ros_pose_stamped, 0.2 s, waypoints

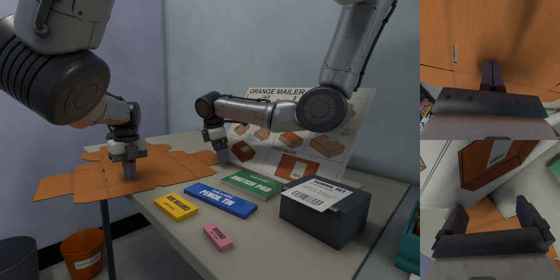R 411 -160 45, -3 -29 -96, -81 57 -15, 94. L 504 131 16, 0 0 -100, -10 -99 0, 0. Base. Camera -85 368 260, 70 -67 -23, -69 -72 1
right_pose: {position: {x: 0.4113, y: -0.1597, z: 0.0450}, orientation: {x: 0.445, y: -0.883, z: 0.125, w: 0.081}}
right_gripper: {position: 0.0939}
left_pose: {position: {x: 0.5036, y: 0.1305, z: 0.0156}, orientation: {x: -0.999, y: 0.052, z: -0.001, w: 0.000}}
left_gripper: {position: 0.0000}
base: {forward: 0.0000, left: 0.0000, turn_left: 0.000}

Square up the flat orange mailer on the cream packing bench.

right_pose: {position: {x: 0.4074, y: -0.1701, z: 0.0431}, orientation: {x: 0.445, y: -0.883, z: 0.124, w: 0.082}}
right_gripper: {position: 0.0940}
left_pose: {position: {x: 0.4863, y: 0.1222, z: 0.0146}, orientation: {x: -0.999, y: 0.053, z: 0.001, w: 0.000}}
left_gripper: {position: 0.0050}
